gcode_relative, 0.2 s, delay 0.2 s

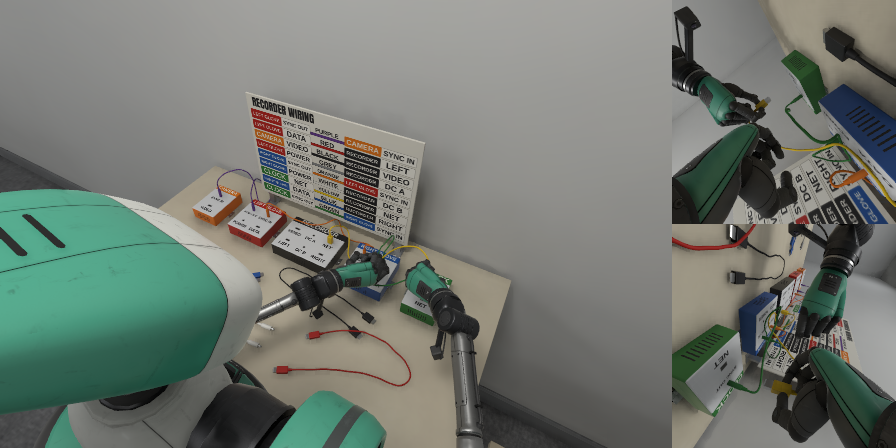R 606 -158 145, 91 1 -42, -1 100 0, 4, tips 18 33 106, 19 59 108, 6 45 63, -10 43 56, -22 42 51. L 593 -6 142, 99 16 -7, -15 99 1, 9, tips 18 -30 106, 18 -65 108, 6 -43 74, -10 -40 66, -21 -39 60. Base. Camera -27 -265 917, 61 36 -70, 50 -86 -1

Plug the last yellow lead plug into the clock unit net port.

T1 G91 G1 X0.9 Y-1.2 Z-26.0 A2.3 B-0.2 C0.7 S0.0
T2 G91 G1 X0.0 Y0.0 Z0.0 A0.0 B0.0 C0.0 S9.4
